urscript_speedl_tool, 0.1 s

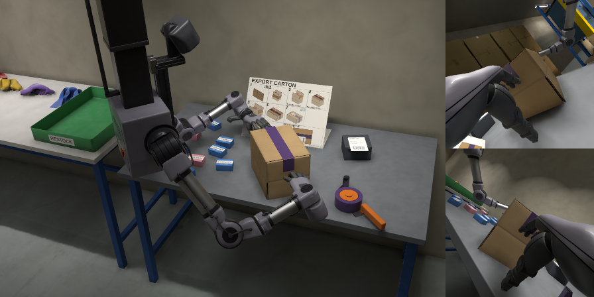R 196 1174 1504, -15 73 66, -16 -68 72, 96, tips 15 -12 123, 26 106 124, 5 106 125, -16 106 122, -40 102 103. L 93 1173 1916, 30 73 -61, -32 68 65, 96, tips 15 12 123, 26 -105 125, 5 -106 125, -16 -106 122, -40 -102 103. Base. Camera 2043, -4 54 84, 100 7 0

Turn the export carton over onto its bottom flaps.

speedl(in_tool([-0.012, 0.030, 0.061, 0.00, 0.00, 0.00]), a=5) # right
rq_move(0) # right
set_thumb([0.000, 0.000, 0.000]) # right
set_index([0.000, 0.000, 0.000]) # right
set_middle([0.000, 0.000, 0.000]) # right
set_ring([0.000, 0.000, 0.000]) # right
set_little([0.000, 0.000, 0.000]) # right
speedl(in_tool([0.007, -0.026, 0.057, -0.03, 0.01, 0.03]), a=5) # left
rq_move(0) # left
set_thumb([0.000, 0.000, 0.000]) # left
set_index([0.000, 0.000, 0.000]) # left
set_middle([0.000, 0.000, 0.000]) # left
set_ring([0.000, 0.000, 0.000]) # left
set_little([0.000, 0.000, 0.000]) # left
set_base([0.000, 0.000, 0.00])
